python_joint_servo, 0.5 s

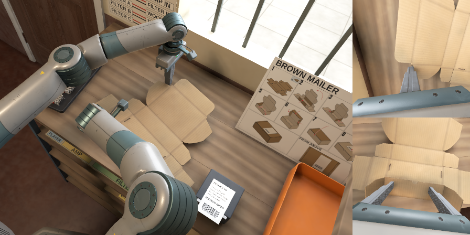R joints 124 -4 -111 103 -82 64 -81, 535 142 27, 35 3 -94, 9 -100 0, 120. L joints 101 19 -89 38 92 -100 -50, 808 274 60, 1 0 -100, -93 -37 -1, 0. Torso joints 506. Base. Camera 334 -270 888, 40 39 -83, 80 -60 10
right.servo_j([2.164, -0.078, -1.940, 1.796, -1.424, 1.117, -1.421])
right.gripper.move(0.120)
left.servo_j([1.756, 0.333, -1.552, 0.656, 1.611, -1.748, -0.867])
left.gripper.move(0.000)
torso.move(0.506)
base.move(0.000, 0.000, 0.000)

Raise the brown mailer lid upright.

right.servo_j([2.152, -0.083, -1.951, 1.793, -1.424, 1.114, -1.411])
left.servo_j([1.824, 0.377, -1.544, 0.772, 1.701, -1.913, -0.943])
torso.move(0.503)
